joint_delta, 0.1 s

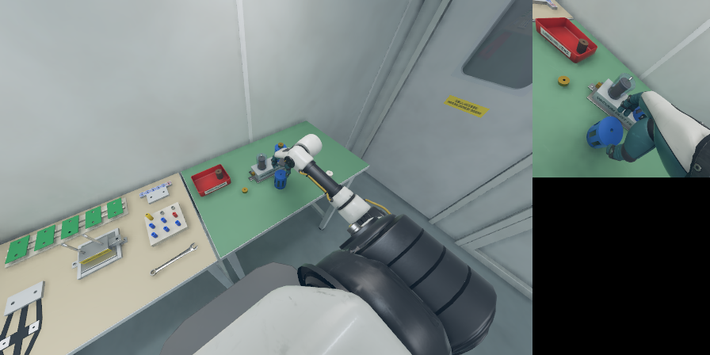R joints 3 41 105 38 -67 6, 464 -407 106, 0 0 -100, 100 7 0, 62, tips 15 8 124, 24 86 126, 6 86 125, -10 40 66, -21 39 59. Torso joints 453. Base. Head -34 50. Camera 54 -49 701, 53 -36 -77, -56 -83 0

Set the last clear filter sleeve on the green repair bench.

R589492461515441471500t500500500i500499500m500499500r500500501l501500500 B500500500
